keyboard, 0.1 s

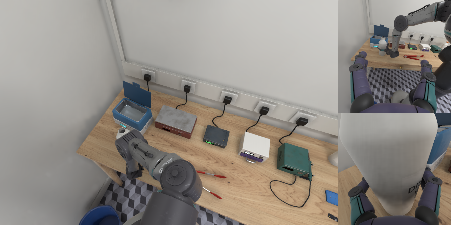R -210 801 400, -35 17 92, 93 0 35, 66, tips 0 -39 96, 8 38 97, -8 38 97. L -309 567 -38, 42 14 90, 91 -8 -42, 83, tips 0 50 96, 8 -49 97, -8 -49 97. Camera 876, 0 81 58, 100 0 0

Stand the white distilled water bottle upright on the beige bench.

R> x15 thumb 0 -10 5 index 0 8 3 middle 0 8 3
